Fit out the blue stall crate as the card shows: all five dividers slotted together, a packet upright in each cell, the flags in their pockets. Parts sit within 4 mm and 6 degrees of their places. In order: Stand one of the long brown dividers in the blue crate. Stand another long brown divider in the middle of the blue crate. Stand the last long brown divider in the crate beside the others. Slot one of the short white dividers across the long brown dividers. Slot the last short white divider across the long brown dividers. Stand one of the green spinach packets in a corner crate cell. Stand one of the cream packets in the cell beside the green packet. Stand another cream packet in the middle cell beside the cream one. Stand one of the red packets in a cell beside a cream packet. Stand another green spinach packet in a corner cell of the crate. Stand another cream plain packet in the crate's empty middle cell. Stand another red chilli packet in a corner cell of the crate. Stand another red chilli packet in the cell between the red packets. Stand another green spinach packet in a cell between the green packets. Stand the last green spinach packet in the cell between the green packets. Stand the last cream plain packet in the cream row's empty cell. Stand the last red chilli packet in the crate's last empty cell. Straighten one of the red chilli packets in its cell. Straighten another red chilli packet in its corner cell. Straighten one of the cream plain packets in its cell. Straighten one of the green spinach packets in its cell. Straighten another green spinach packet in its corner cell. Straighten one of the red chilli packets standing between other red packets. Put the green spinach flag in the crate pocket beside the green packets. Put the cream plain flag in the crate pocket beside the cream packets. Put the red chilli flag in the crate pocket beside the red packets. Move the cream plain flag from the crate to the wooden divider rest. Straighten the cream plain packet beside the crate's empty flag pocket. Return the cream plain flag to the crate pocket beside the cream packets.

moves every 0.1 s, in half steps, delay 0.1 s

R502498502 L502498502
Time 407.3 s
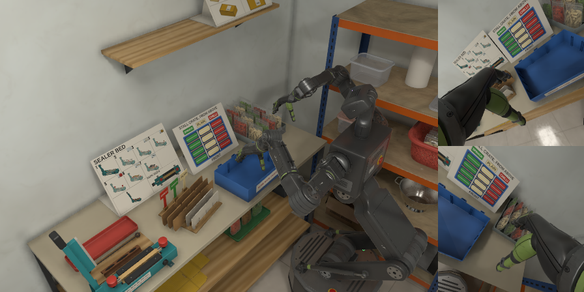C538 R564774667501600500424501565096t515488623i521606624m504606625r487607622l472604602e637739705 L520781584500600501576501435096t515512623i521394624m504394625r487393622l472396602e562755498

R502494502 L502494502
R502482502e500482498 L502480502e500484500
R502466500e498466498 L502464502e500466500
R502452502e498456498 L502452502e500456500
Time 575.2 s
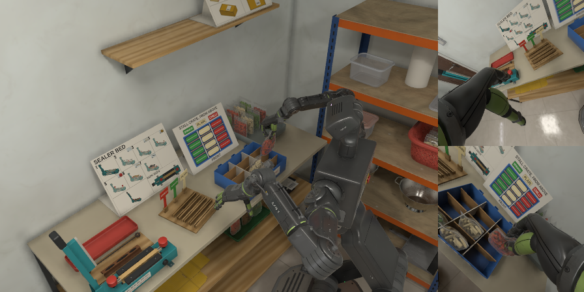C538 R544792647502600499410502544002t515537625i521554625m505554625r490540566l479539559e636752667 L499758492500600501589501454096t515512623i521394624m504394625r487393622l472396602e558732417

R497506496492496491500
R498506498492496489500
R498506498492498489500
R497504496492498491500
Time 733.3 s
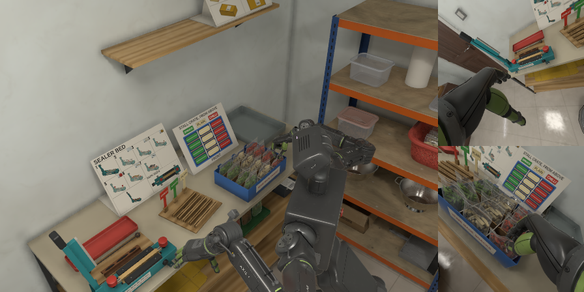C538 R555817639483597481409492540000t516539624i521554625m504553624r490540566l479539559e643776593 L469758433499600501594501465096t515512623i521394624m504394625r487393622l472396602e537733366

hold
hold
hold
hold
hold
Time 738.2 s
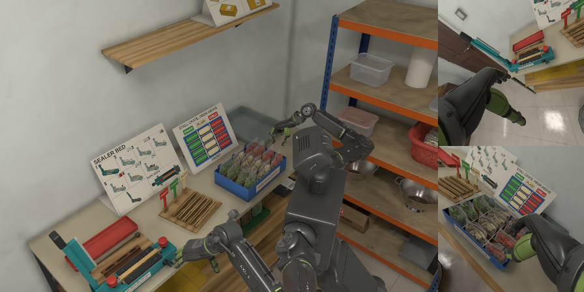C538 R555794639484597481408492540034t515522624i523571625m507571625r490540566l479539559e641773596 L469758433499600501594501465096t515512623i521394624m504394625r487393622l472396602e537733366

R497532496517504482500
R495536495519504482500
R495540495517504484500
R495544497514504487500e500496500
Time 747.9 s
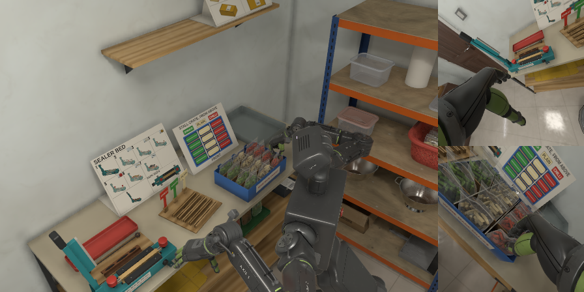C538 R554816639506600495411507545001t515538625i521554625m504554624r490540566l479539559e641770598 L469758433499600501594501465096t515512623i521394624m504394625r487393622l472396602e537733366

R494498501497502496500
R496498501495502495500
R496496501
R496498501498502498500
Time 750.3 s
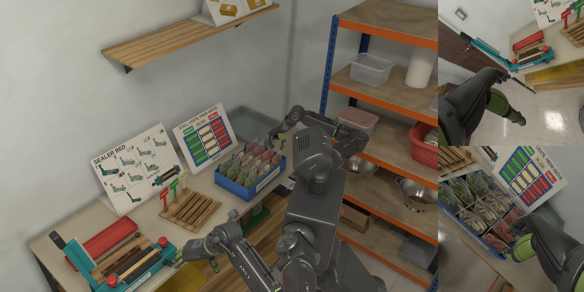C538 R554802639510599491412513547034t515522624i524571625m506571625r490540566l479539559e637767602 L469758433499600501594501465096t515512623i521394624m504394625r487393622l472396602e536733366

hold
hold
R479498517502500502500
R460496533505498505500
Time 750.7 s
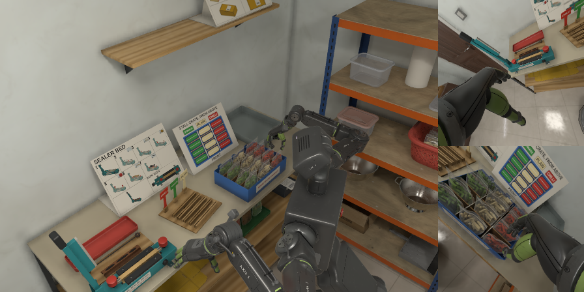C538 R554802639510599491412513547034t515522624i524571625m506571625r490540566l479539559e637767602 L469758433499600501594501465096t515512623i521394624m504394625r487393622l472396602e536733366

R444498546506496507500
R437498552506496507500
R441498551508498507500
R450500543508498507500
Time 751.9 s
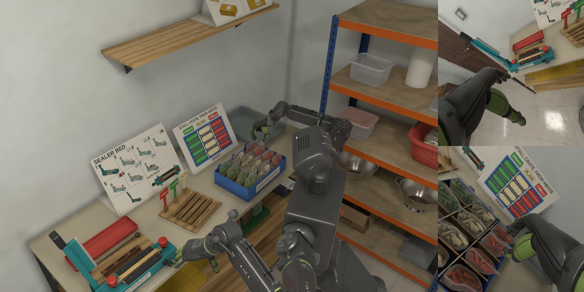C538 R533802658501600499410502544034t515522624i524571625m506571625r490540566l479539559e621761614 L469758433499600501594501465096t515512623i521394624m504394625r487393622l472396602e536733366

R500520498
R500540500
R500550500e502508498
R500550500
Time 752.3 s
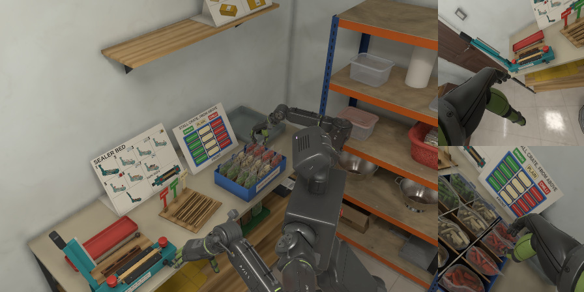C538 R533808658501600499410502544034t515522624i524571625m506571625r490540566l479539559e622760614 L469758433500600501594501465096t515512623i521394624m504394625r487393622l472396602e536733366

R500546500
R502538498
R500520498
hold
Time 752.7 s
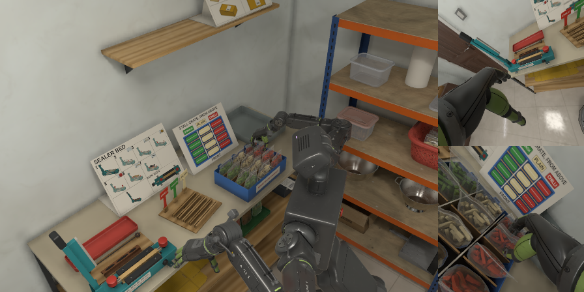C538 R534818657501600499410502544034t515522624i524571625m506571625r490540566l479539559e622761614 L469758433499600501594501465096t515512623i521394624m504394625r487393622l472396602e537733366

hold
hold
Rt500514500i498493501m497492502
Rt500519499m497492501
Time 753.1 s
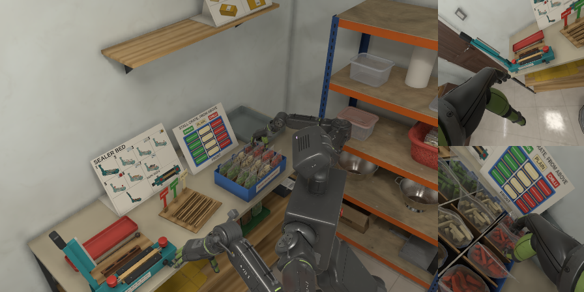C538 R534818657501600499410502544033t515523624i523571625m506571625r490540566l479539559e622761614 L469758433499600501594501465096t515512623i521394624m504394625r487393622l472396602e537733366

Ri499493501m498490500
Ri499491499m500488497
Ri499490499m501489497
Ri499489498
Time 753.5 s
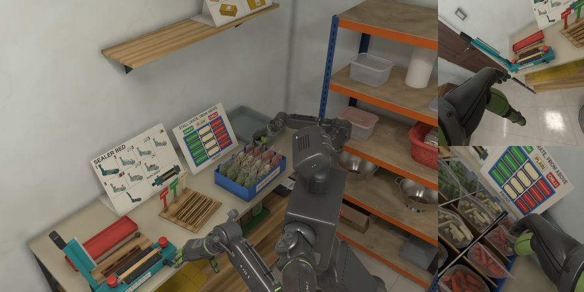C538 R534818657501600499410502544006t515538624i522562626m504558625r490540566l479539559e622761614 L469758433499600501594501465096t515512623i521394624m504394625r487393622l472396602e537733366

hold
Ri500494498
hold
hold
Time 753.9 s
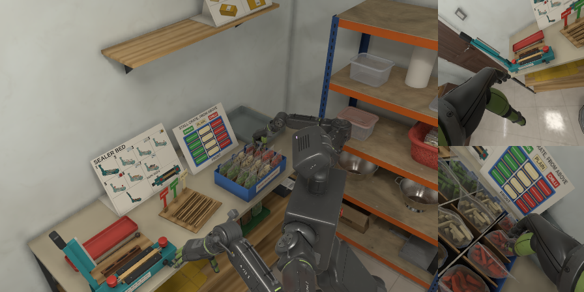C538 R534818657501600499410502544003t514538624i521556625m504555625r490540566l479539559e622761614 L469758433499600501594501465096t515512623i521394624m504394625r487393622l472396602e537733366

R498492498498502498500
R498486498497502495500
R498484500497502495500
R498488498497504496500
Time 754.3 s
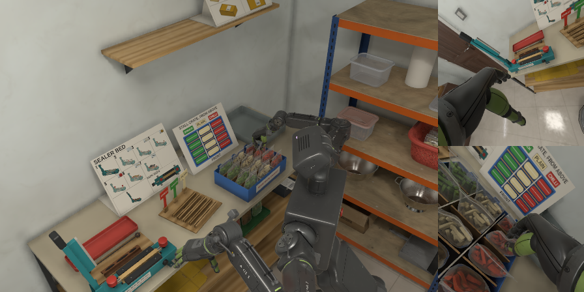C538 R534816657504600497411504545002t514538624i521555625m504555625r490540566l479539559e621761614 L469758433499600501594501465096t515512623i521394624m504394625r487393622l472396602e537733366

R498494498495504497500
R498496498495502497500
R498496498497502495500
R498496498497502496500
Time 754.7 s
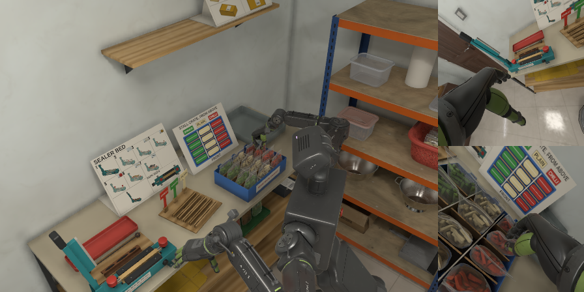C538 R534815657506600494412508547002t514538624i521555625m504555625r490540566l479539559e619760615 L469758433499600501594501465096t515512623i521394624m504394625r487393622l472396602e537733366

R498498498497502496500
R500498498497504496500
R498496498497504496500
R498496498497502496500
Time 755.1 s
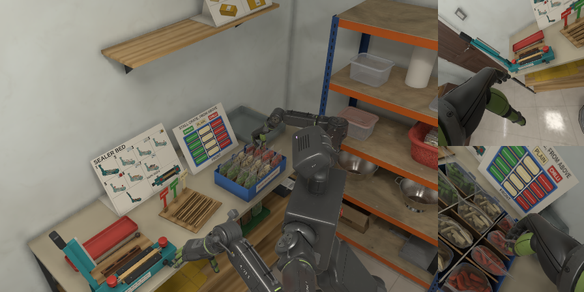C538 R533815657508599491413511548002t514538624i521555625m504554625r490540566l479539559e618760616 L469758433499600501594501465096t515512623i521394624m504394625r487393622l472396602e537733366

R498500498
R500504498
R500510498
R500514500
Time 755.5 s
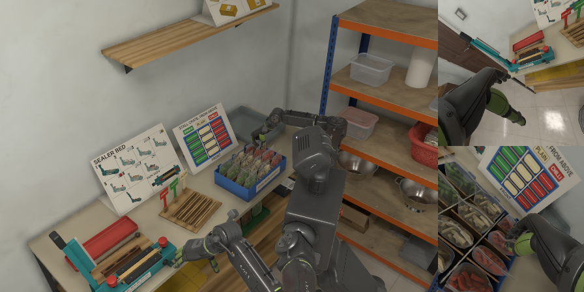C538 R533816657510599490414513549002t514538624i521555625m504554625r490540566l479539559e617759616 L469758433500600501594501465096t515512623i521394624m504394625r487393622l472396602e537733366

R500510500
hold
hold
hold
hold
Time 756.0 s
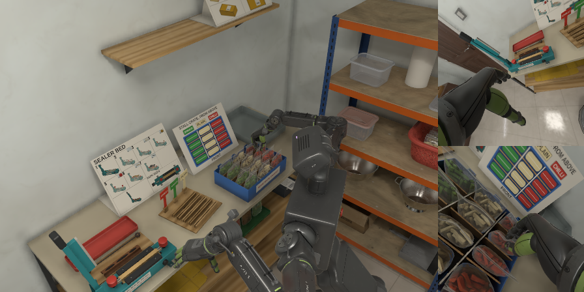C538 R533818657510599490414513549002t514538624i521555625m504554624r490540566l479539559e617759617 L469758433499600501594501465096t515512623i521394624m504394625r487393622l472396602e537733366

hold
R500498498
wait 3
Rt501489500i503512500m502513501
Rt501481500i503521500m503521501
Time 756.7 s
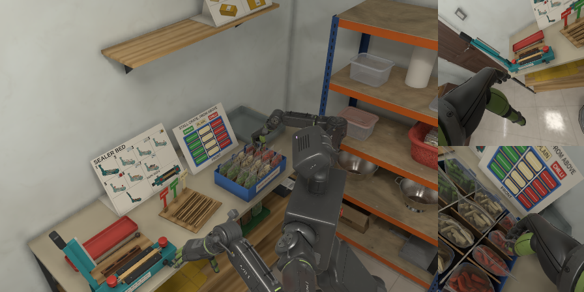C538 R533818657510599490414513549002t514538624i521555625m504554624r490540566l479539559e617759616 L469758433499600501594501465096t515512623i521394624m504394625r487393622l472396602e537733366

Rt501482500i503520500
R500494500t500492500i501508500m501507500
R500476500t499500500i499499500m500499500
R500456498t500502500
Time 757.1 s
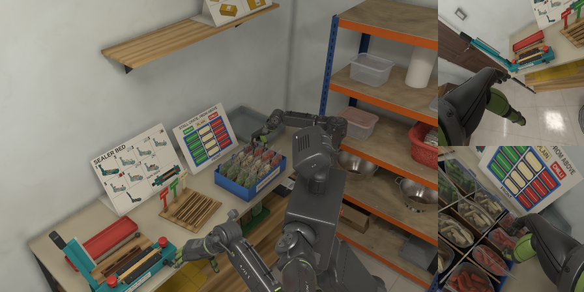C538 R534817657510599490414513549038t515520624i525574625m507573625r490540566l479539559e617759616 L469758433499600501594501465096t515512623i521394624m504394625r487393622l472396602e537733366

R498446498
R498442498
R498448498
R498458498
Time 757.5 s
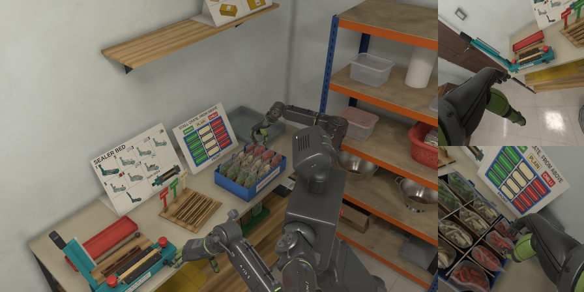C538 R533805657509599491414513549034t515522624i523571625m507571625r490540566l479539559e617759616 L469758433499600501594501465096t515512623i521394624m504394625r487393622l472396602e537733366

R498476500
hold
hold
hold
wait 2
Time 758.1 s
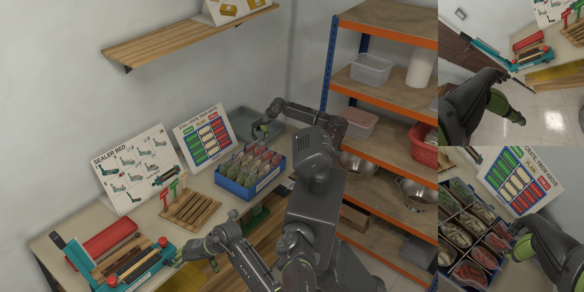C538 R533801657510599491414513549034t515522624i523571625m507571625r490540566l479539559e617759617 L469758433499600501594501465096t515512623i521394624m504394625r487393622l472396602e537733366

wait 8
R482498514502498502500
R465500528505494503500
R458504535505492505500
R460510533506492507500
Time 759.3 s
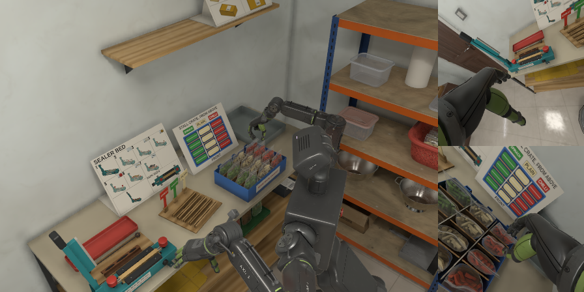C538 R530801660509599492412511547034t515522624i523571625m507571625r490540566l479539559e613757618 L469758433499600501594501465096t515512623i521394624m504394625r487393622l472396602e537733366

R474526522
R491542506502498502500
R500548500
R502548498
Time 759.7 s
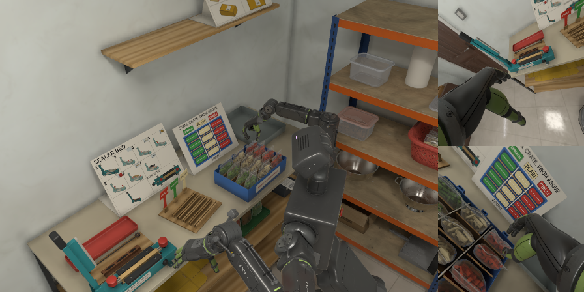C538 R524807665506600495410508544034t515522624i523571625m507571625r490540566l479539559e608756620 L469758433500600501594501465096t515512623i521394624m504394625r487393622l472396602e537733366

R500544498
R500536498
R500520500
hold
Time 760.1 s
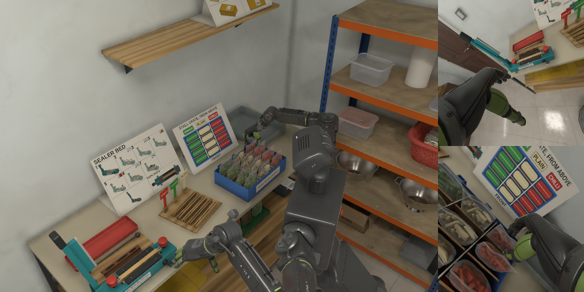C538 R524817665506600495410507544034t515522624i523571625m507571625r490540566l479539559e608757620 L469758433499600501594501465096t515512623i521394624m504394625r487393622l472396602e537733366

hold
hold
R500498498t500514500i498493501m497492501
Rt500518500i499493501m497491501
Rt500516499i499492501m498490500
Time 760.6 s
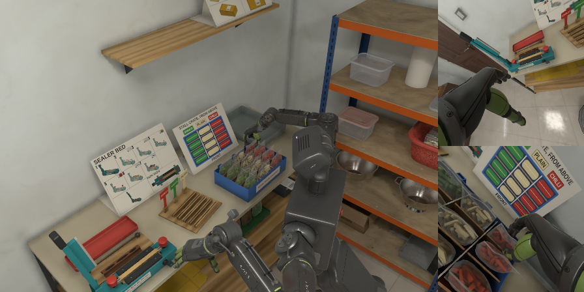C538 R524818665506600495410507544030t515525624i523570625m506570626r490540566l479539559e608757620 L469758433500600501594501465096t515512623i521394624m504394625r487393622l472396602e537733366

Ri499492500m500488498
Ri499490499m500489497
Ri499488497
hold
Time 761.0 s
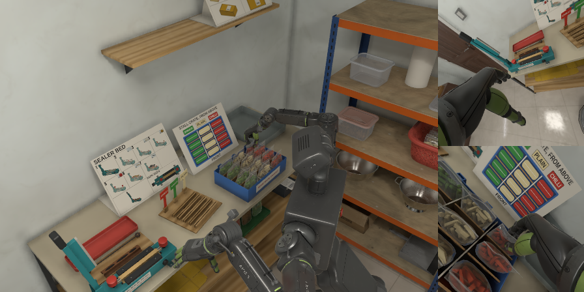C538 R524818665506600495410507544007t515537624i521561627m504557626r490540566l479539559e608757620 L469758433500600501594501465096t515512623i521394624m504394625r487393622l472396602e537733366

hold
hold
R498488500500502498500
R496478501498504498500
